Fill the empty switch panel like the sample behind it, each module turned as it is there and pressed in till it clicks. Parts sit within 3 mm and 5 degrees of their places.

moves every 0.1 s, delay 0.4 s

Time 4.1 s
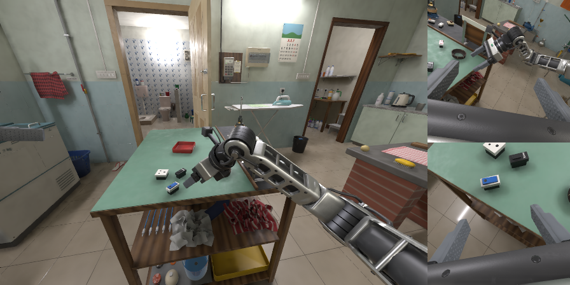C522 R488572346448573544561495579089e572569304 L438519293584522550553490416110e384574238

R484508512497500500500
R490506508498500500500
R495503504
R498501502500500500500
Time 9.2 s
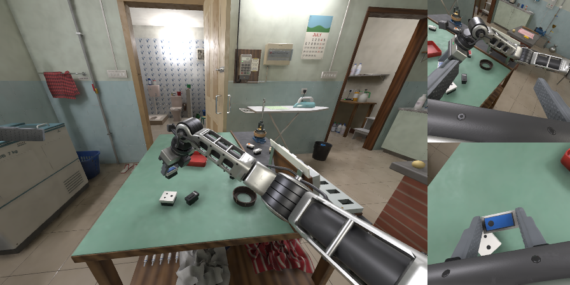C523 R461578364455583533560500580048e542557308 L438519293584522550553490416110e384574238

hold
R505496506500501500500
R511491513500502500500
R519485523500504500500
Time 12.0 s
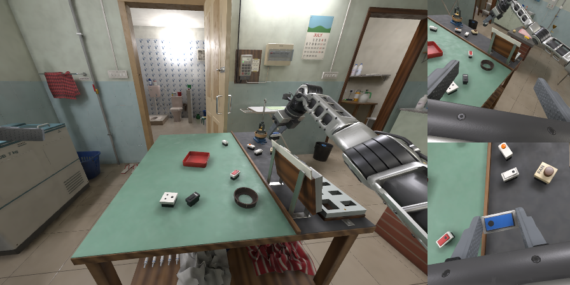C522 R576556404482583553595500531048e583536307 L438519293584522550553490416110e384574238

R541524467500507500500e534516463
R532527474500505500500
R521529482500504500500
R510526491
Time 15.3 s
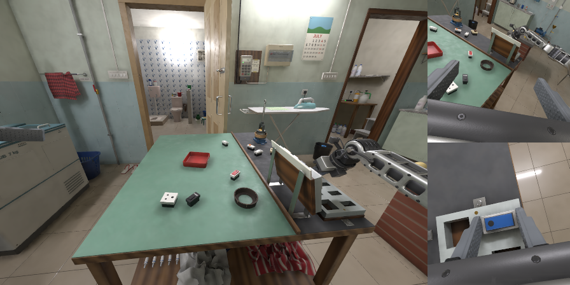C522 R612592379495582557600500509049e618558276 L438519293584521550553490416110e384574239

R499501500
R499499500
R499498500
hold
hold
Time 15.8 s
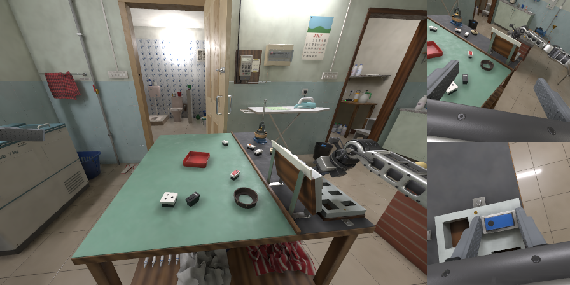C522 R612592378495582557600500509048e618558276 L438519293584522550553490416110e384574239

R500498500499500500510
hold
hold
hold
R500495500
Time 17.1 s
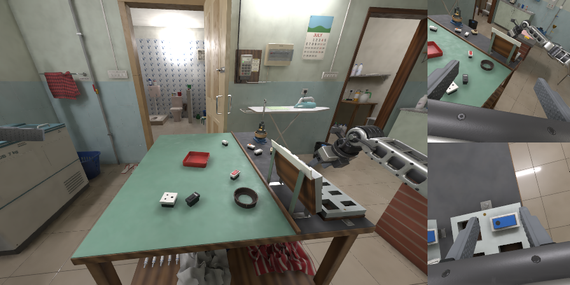C522 R611583378495583555600500509058e617555278 L438519293584522550553490416110e384574238

R464454492497508500500
R459460490496508500500e476477525
R453469489496508501500e480472518 Le500499500
R447480488497508501500e483471513
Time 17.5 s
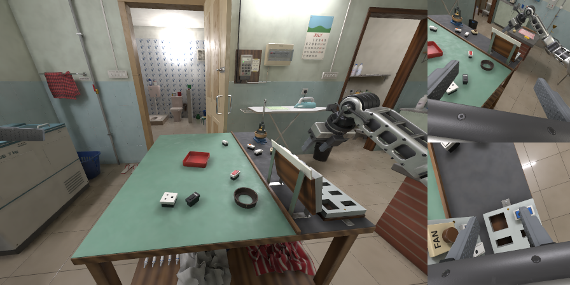C522 R598559375501586551600500498058e612549286 L438519293584522550553490416110e384574238

R444490487497508501500e483471511
R442497486496508501500e481472510
R442500486496508501500e477472510
R441501486497508501500e472469510
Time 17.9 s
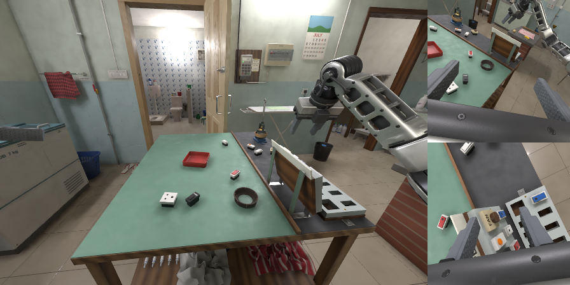C522 R582543371506588547599500487058e603539296 L438519293584522550553490416110e384573238

R441501487497508501500e469468508
R441501487497507502500e465467506
R441502486496507502500e461467503
R443507487496508502500e457476504
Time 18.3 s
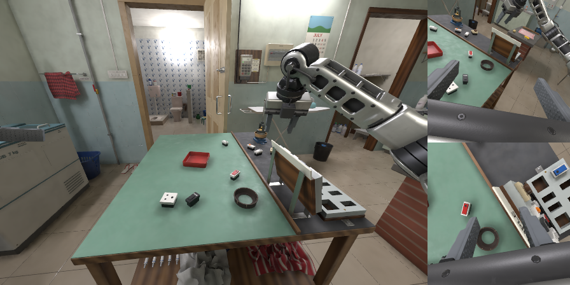C522 R558539365511590542597500474058e594527301 L438519293584522550553490416110e384574238

R445515487497509502500e457491507
R450527488497508502500
R455538490497508502500
R461545491497508502500
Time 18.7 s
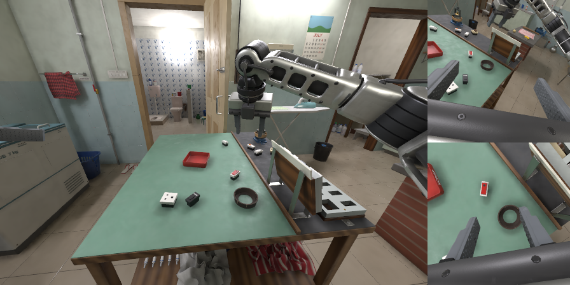C522 R528539359515593535593500462058e578512304 L438519293584522550553490416110e384574238

R465549492497508502500
R468549493498507502500
R470547493498507502500
R474542493498506502500
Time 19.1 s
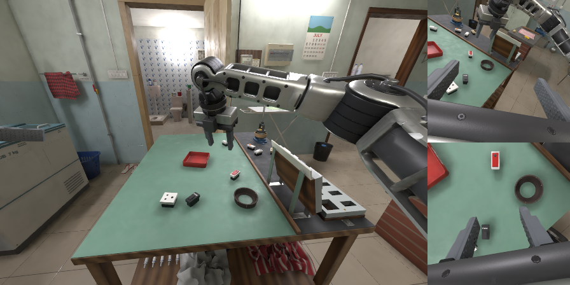C522 R506550354516594529587500450058e561512307 L438519293584522550553490416110e384574238

R478534494498505502500
R484524496499504502500
R490516498
R495509499
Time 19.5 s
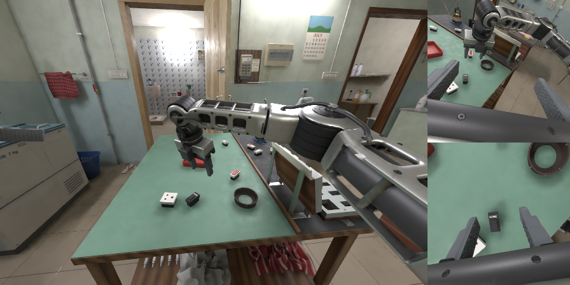C522 R493569351517596524581500442058e548522310 L438519293584522550553490416110e384574238

R498503499500500500500
hold
hold
hold
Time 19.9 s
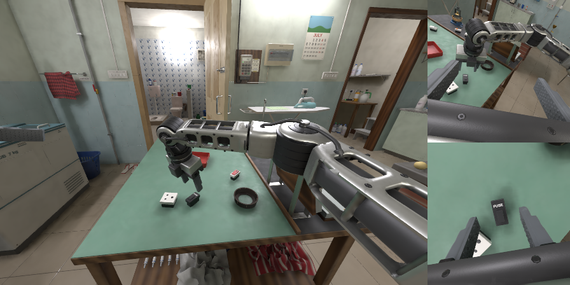C522 R484582349516597520577500436058e542529310 L438519293584522550553490416110e384574238

R501511501499500500489
R501522501499501500486
R501524501
R501519501
R501516501
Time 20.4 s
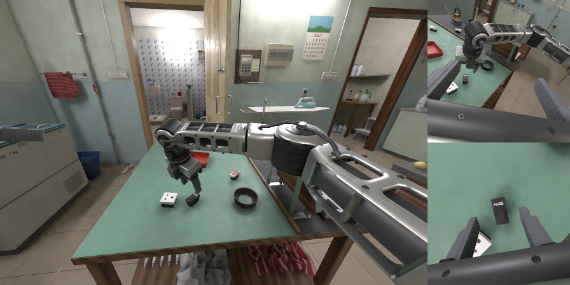C522 R483584348516597520576500436058e541529310 L438519293584522550553490416110e384574238

R500513501
R500507500
hold
R500500500
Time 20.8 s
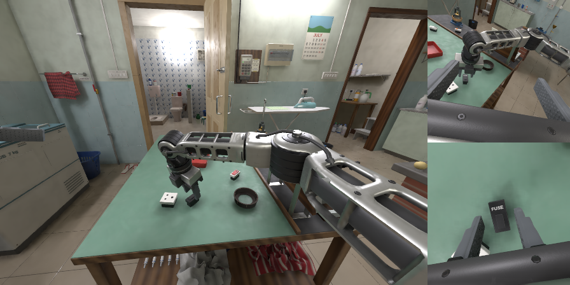C522 R484592349517597519576500435044e541534311 L438519293584522550553490416110e384574238

R500500500500500500460
R500500500500500500460
R500500500500500500470
hold
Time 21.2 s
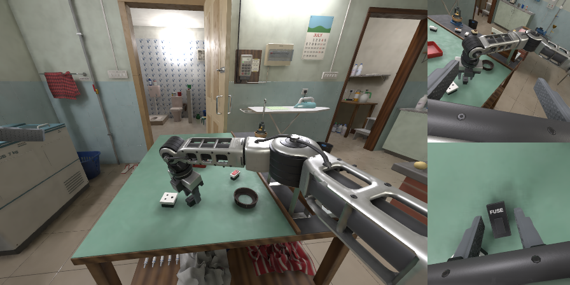C522 R484597349517597519576500435044e541536311 L438519293584522550553490416110e384574238

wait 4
R500489500
R501477499500499500500
R508469494500496500500
R518468487500492500500
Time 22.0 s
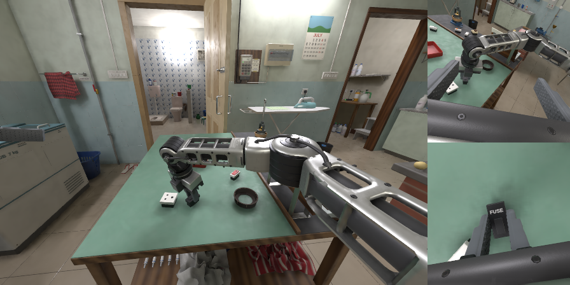C522 R484597349517597519576500435024e541536311 L438519293584522550553490416110e384574238

R531476477500485500500
R541485469500479500500
R548490467499477499500
R551491469499477499500
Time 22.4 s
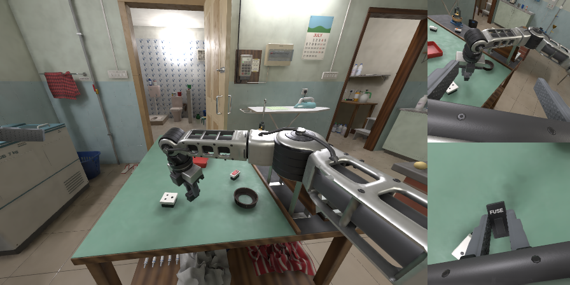C522 R485588348516597520578500437024e544531311 L438519293584522550553490416110e384574238

R552494473499477500500
R554496476499477500500e564500475
R556497479499477499500e565502467
R556498480499476499500
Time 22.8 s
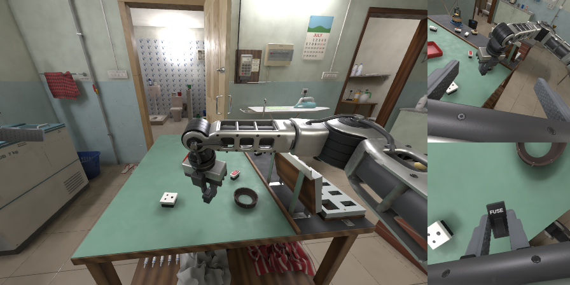C522 R502580336510597524592500461024e568526310 L438519293584522550553490416110e384574238

R556498481499476499500
R556498481500477500500
R556498480500477500500
R557498480500477499500
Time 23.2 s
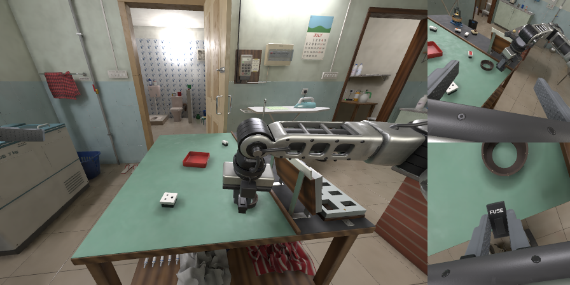C522 R525577325501597526600500495024e596526300 L438519293584522550553490416110e384574238

R556498480499477499500
R556498481499477500500
R557498481500477500500
R556498483500476499500e505518445
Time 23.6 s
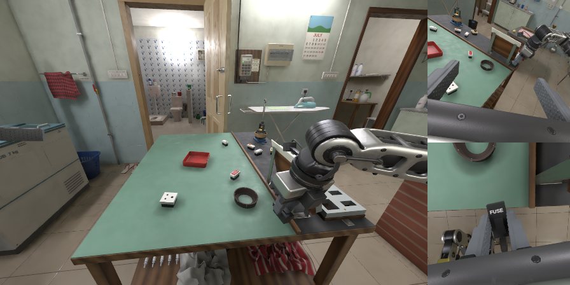C522 R550576316492597525595500530024e620533275 L438519293584522550553490416110e384574238

R553498494500473499500e500514468
R548498509500470499500
R534498530500470499500
R517499548500471499500
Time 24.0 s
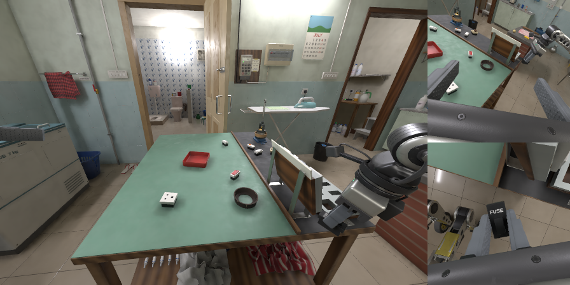C522 R572575309485597521582500557024e630541245 L438519293584522550553490416110e384574238

R506500558500473499500
R501500561500475499500
R499500561501477499500
R498502559501478499500
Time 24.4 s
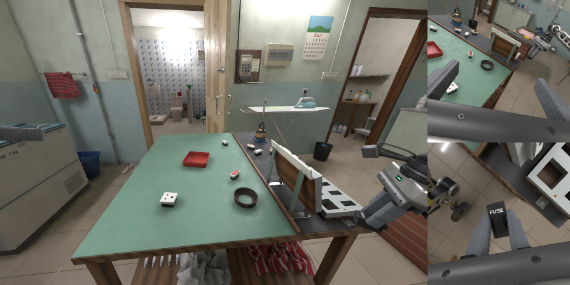C522 R595574311477596512547500588024e631543240 L438519293584522550553490416110e384574238

R498509548501482500500e474488550
R498517535501487500500e479495535
R499519520501493499500e488501517
R498519507
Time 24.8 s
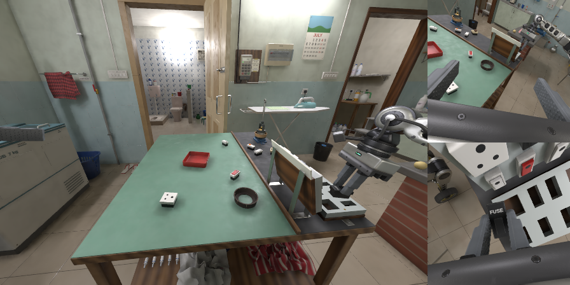C522 R597574336474597502511501599024e625536266 L438519293584522550553490416110e384574238

R499511502
hold
hold
R499500500
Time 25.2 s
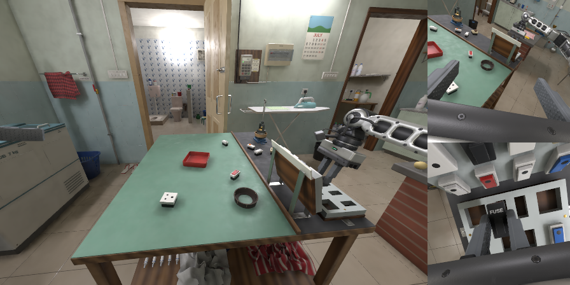C522 R597579351474596498491500600024e617534281 L438519293584522550553490416110e384573238

hold
hold
R501504500
R502508500
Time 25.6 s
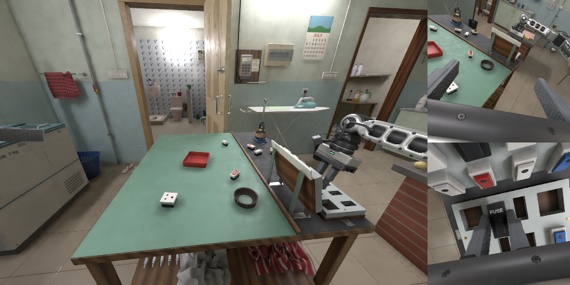C522 R596583352474597497491500600024e617534281 L438519293584522550553490416110e384574238

R501510500
R500509500501500500500
R500507500
R500506500
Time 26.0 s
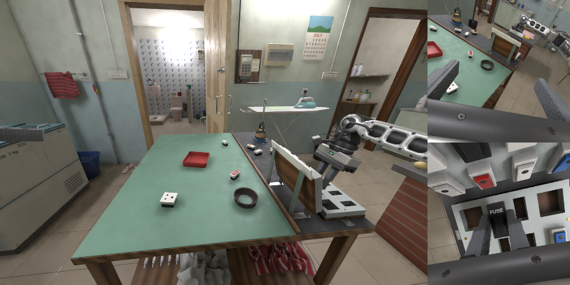C522 R596583352475597497490500600024e617535281 L438519293584522550553490416110e384574238

R500506499
R500506499
R500506500
R500507500
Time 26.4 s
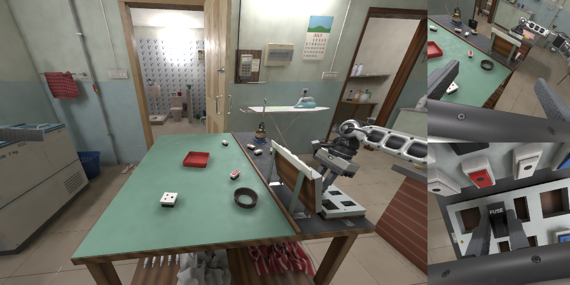C522 R597587352475597498491499600024e617536281 L438519293584522550553490416110e384574238

R500506500
hold
hold
hold
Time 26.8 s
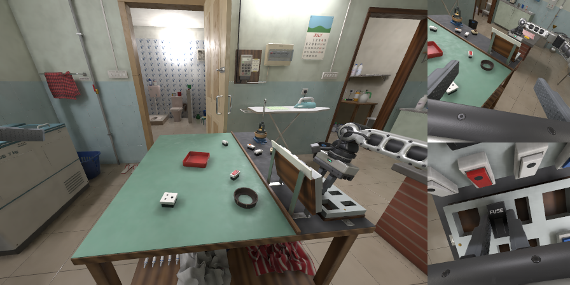C522 R597590351475597498491499600024e617537281 L438519293584522550553490416110e384574238

R500507500
R500513500
R501517500
R501521500
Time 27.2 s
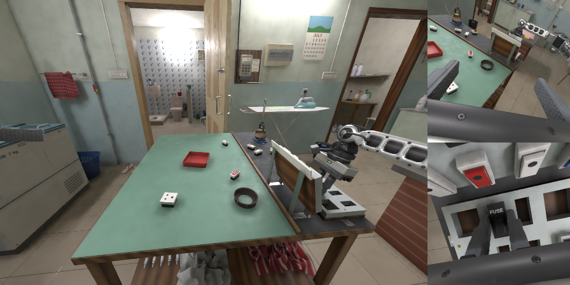C522 R597591351474597498491499600024e617537281 L438519293584522550553490416110e384574238

R501519500
hold
hold
R501510500
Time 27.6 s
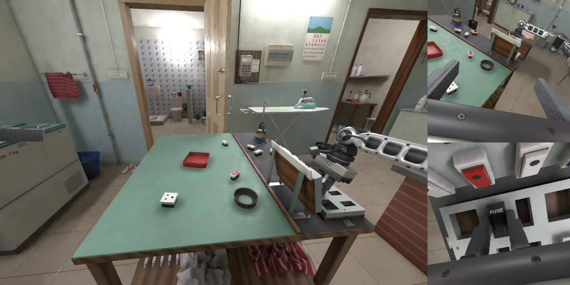C522 R597592352474597499490499600024e618538281 L438519293584521550553490416110e384574239

R501503500
R501500500
R501498500
hold
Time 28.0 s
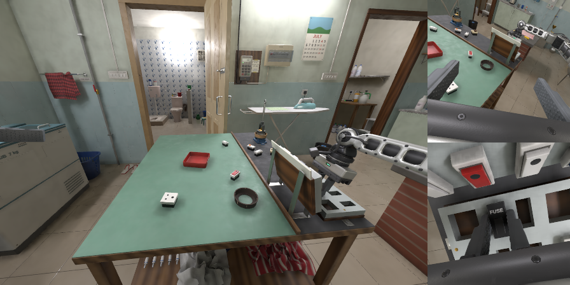C522 R597593352474597499491499600024e618538282 L438520293584521550553490416110e384574239

hold
R501498500500500499510
R501498500500500499509
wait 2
R499494500 L501503502500501501500
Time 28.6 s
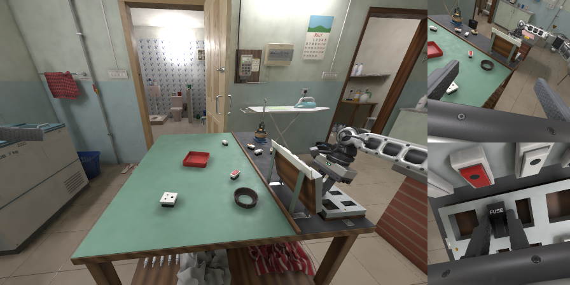C522 R597593351474597498490499600024e617538280 L438519293584522550553490416110e384573238

R499483500 L504508507499502503500
R498471502500503500503 L507517514497505505496
R496461506500508501500 L510526521496508508500
R491453512500515502510 L514534529496510512495
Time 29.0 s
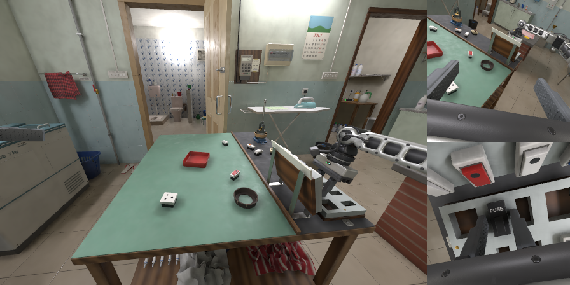C522 R597593351475597498490499600033e617537281 L438519293584522550553490416110e384574238

R486448518500523503500 L517542535495512515500e510495530
R483445522500528504508e486478513 L518546537495514516496e516496536
R483445524501530504500 L517546538496514517500e519495537
R480448524502531504508 L517546539497513517496
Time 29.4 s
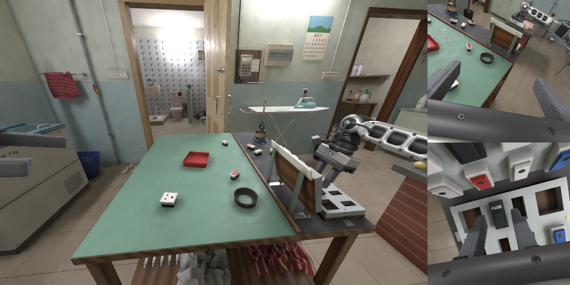C522 R596581353474597500496499600036e617535281 L441526299585530543547491412106e384573241

R475453525502532504500 L517546539498513517500
R466462527502532504500 L516546539499514517495
R458474528503532503500 L516546540500514518500e524482533
R452485527504532503500 L515544539501513517496e524480530
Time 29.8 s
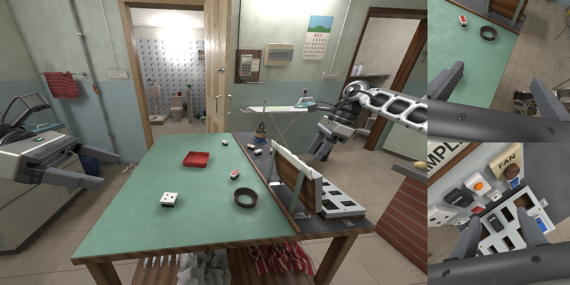C522 R589557362471595511535499594052e611526287 L449545315582552523530494405097e391570256

R448494526504531503500 L513539536502511515500e528484528
R446502525504531502500 L511533530502509513500
R447510522504532502500 L508525523502507510500
R453520517504533501500 L505517516502505507500
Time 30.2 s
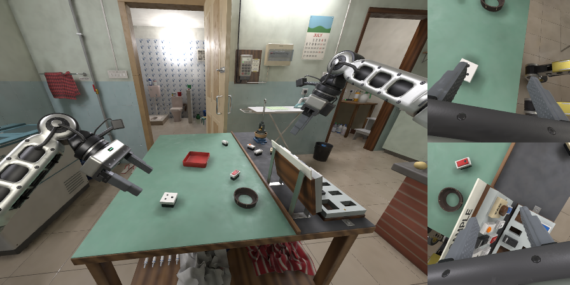C522 R575540373476593528575500567060e602518293 L456566332569572505510497401088e401565271

R461532511504533501500 L503511511501503504500
R467542506505532501500 L502506506501501502497
R474550501505531500500e476508511 L501502502501500501497
R478553497504530499500
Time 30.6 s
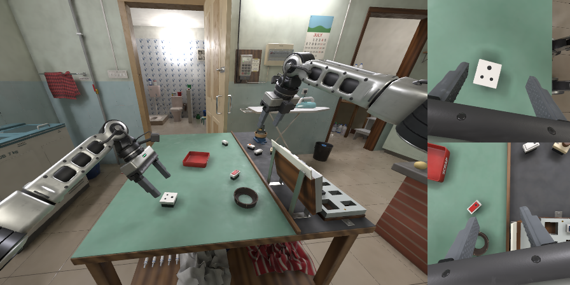C522 R552540384490590542597499525060e588514300 L461580345554584497495499400084e413559282

R481553496504529499500 L500500500500500500500
R483548497503526499500
R486538497502521499500
R489527497502516499500
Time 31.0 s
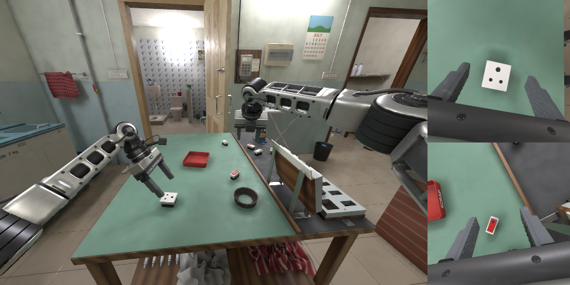C522 R537558387512587548597499477060e576516306 L462583348550587496492500400081e416558284

R493518498502510500500
R496510499501505500500
R499503499500502500500
hold
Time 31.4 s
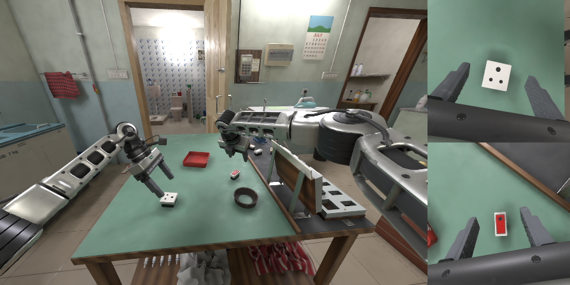C522 R529578386531585543582499442060e562524311 L462584348550587496492500400081e416557284

R500500500
hold
hold
hold
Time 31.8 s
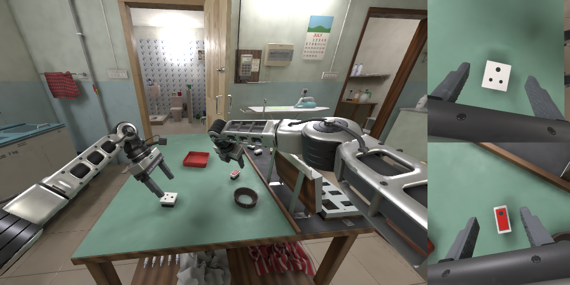C522 R527583385536584541575500434060e557527312 L462583348550587496492500400081e416558284

R501511501500500500488 L501511500500500500489
R502521502500501500485 L502521499500500500486
R502523502 L502524499
R502519502 L502519499
R502515502 L502515500
R501513501 L501513500
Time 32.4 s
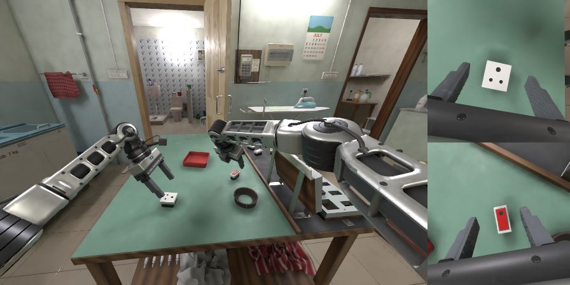C522 R527584385536584541575500434060e557528312 L462584348550587496492501400081e416558284

R500507500 L501508500
hold
hold
R501500500500500500460 L500499500500500500460
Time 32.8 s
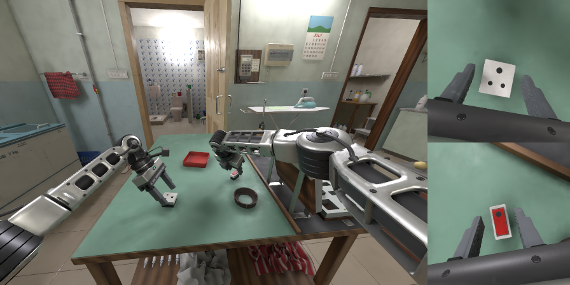C522 R528594386536584541575500433045e556533312 L463594348550587496492500400067e416563282

R500500500500500500460 L500500500500500500460
R500500500500500500466 L500500500500500500460
L500500500499500500490
L500500500499500500490
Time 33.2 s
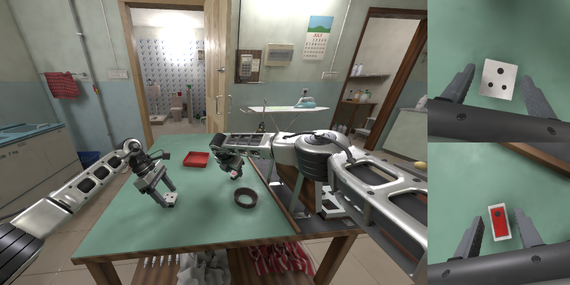C522 R528596386536584541575500433045e556534312 L463596348550587496492500400067e417563282

L500500500500500500490
hold
hold
hold
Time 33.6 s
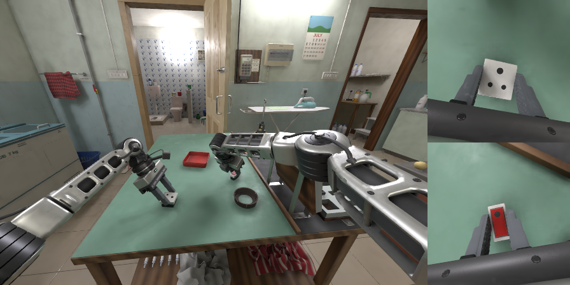C522 R528596386536584541575500433023e556534312 L463596348550587496492500400045e417563282

hold
R500488500 L500488500
R499475499500499500500 L498476499500499500500
R492465493500495500500 L492467494500494500500
R484461485499489500500 L484466488500488499500
R473462475499480500500 L473470479500479499500e464507475
R463465466500473500500 L463477471500470499500e456513463
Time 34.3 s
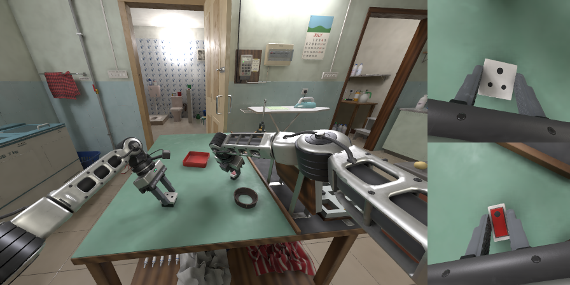C523 R528594386537584541575500433023e556533312 L463594348550587496492500400045e417562282

R459468462500471500500 L457480468500466499500
R458468461499470501500 L456481467500466499500
R458469461499470500500 L456481467500466499500
R458469460499470500500e502482493 L456481467500466499500
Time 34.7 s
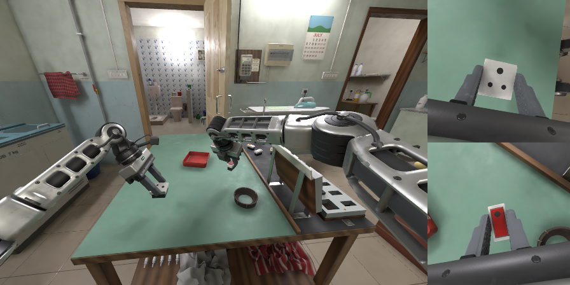C522 R521578380529584546585500448023e562523310 L456580342550586506511500401045e406561277

R457469459499470500500e499482493 L455481467500466499500
R458468460499470500500 L454481467500466499500
R458468460499470500500 L454481466500466500500
R459469460499471500500 L454481465500467500500
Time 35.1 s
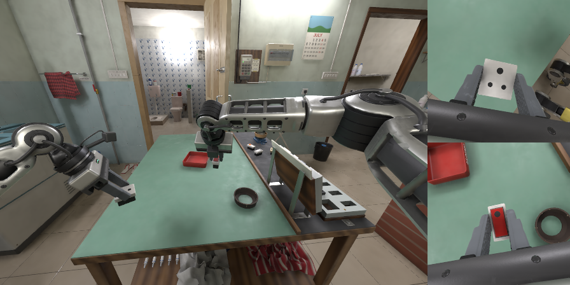C522 R503564363506584554600500490023e567514307 L437572328541586531559501419045e388563257

R463472462500473500500 L455481465500467499500
R467475466500476501500 L456482466500468499500
R474481473499481501500 L460483469500470500500
R481486481499486500500 L464485472500473501500
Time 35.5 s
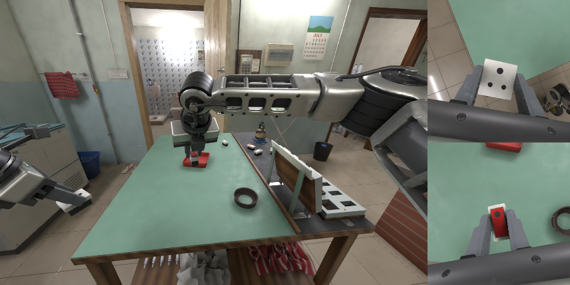C522 R487552347485585551595499530023e565507305 L420564315524585547588500453045e376556234

R488491488500491500500 L471488477500479500500
R493494493500495500500 L479491484500486500500
R496497496500497500500 L487495490500491500500
L491497493500494500500
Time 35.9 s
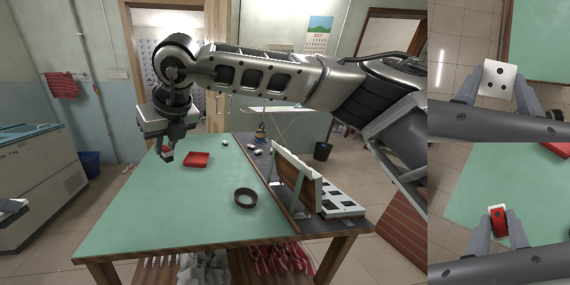C522 R470539330465585540575500566023e560505304 L398555299497585553600500506045e373536209

hold
L499499499500499501500
hold
L500500500500500500500
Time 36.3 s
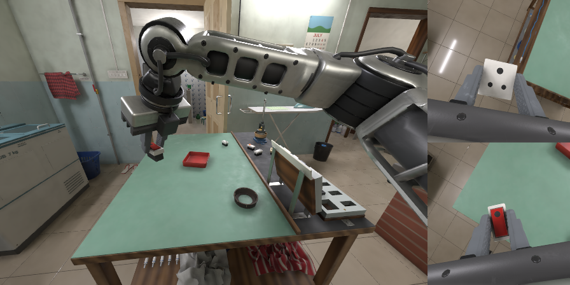C522 R466536326461585536568500573023e557504304 L389551292485585551596500529045e377523196

hold
hold
B499500497
B498500492
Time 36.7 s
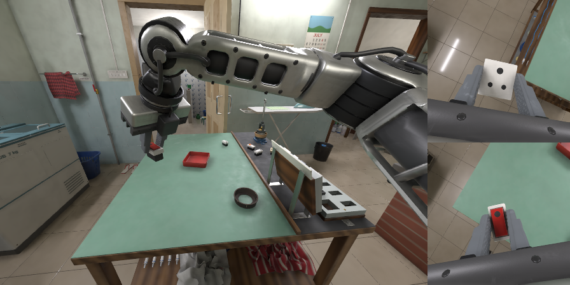C522 R466536326461585536568500574023e558504304 L388551290482585550594500533045e378522195

B497500485
B496500479
R501500500 B495500473
B494500467
